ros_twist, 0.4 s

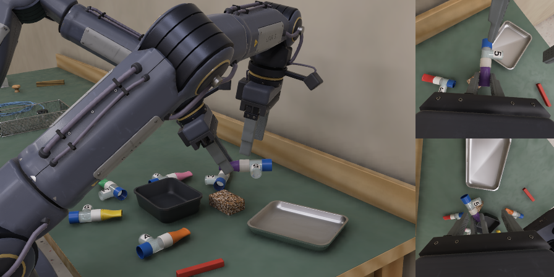R 574 -70 172, -13 18 -98, -81 -59 0, 76. L 560 -1 106, 40 -31 -87, -61 -79 0, 24. Camera 7 -813 509, 50 80 -33, 84 -55 -5

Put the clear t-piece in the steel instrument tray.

right_twist: {linear: {x: -0.002, y: 0.003, z: -0.019}, angular: {x: -0.02, y: -0.01, z: 0.31}}
right_gripper: {position: 0.076}
left_twist: {linear: {x: -0.059, y: -0.019, z: -0.001}, angular: {x: 0.00, y: -0.01, z: -0.27}}
left_gripper: {position: 0.000}
